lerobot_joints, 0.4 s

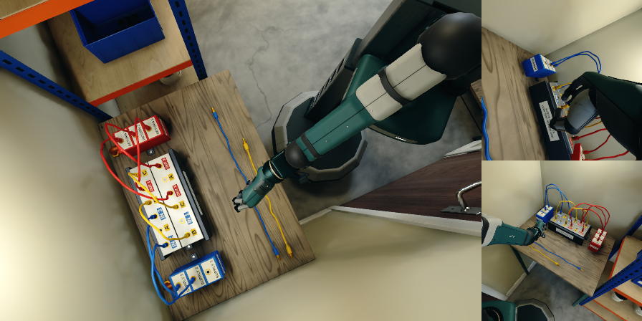R joints 31 17 130 -26 -26, 523 -279 173, 21 -43 -88, 94 -15 30, 11, tips 17 28 107, 17 66 108, 6 44 74. Torso joints 657. Base. Camera 522 -269 1032, -11 -6 -99, -42 91 -1
{"j1.pos": 30.9, "j2.pos": 17.1, "j3.pos": 129.8, "j4.pos": -25.7, "j5.pos": -26.1, "grip.pos": 12, "thumb_x.pos": 17.4, "thumb_y.pos": 28.5, "thumb_z.pos": 106.8, "index_x.pos": 17.3, "index_y.pos": 66.1, "index_z.pos": 108.1, "middle_x.pos": 6.4, "middle_y.pos": 43.8, "middle_z.pos": 74.1, "t1.pos": 657.0, "forward.pos": 0.0, "left.pos": 0.0, "turn_left.pos": 0.0}

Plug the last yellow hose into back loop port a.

{"j1.pos": 24.4, "j2.pos": 16.0, "j3.pos": 130.4, "j4.pos": -22.7, "j5.pos": -5.7, "grip.pos": 12, "thumb_x.pos": 17.4, "thumb_y.pos": 28.6, "thumb_z.pos": 106.7, "index_x.pos": 16.8, "index_y.pos": 65.8, "index_z.pos": 108.1, "middle_x.pos": 6.4, "middle_y.pos": 43.8, "middle_z.pos": 74.4, "t1.pos": 657.0, "forward.pos": 0.0, "left.pos": 0.0, "turn_left.pos": 0.0}
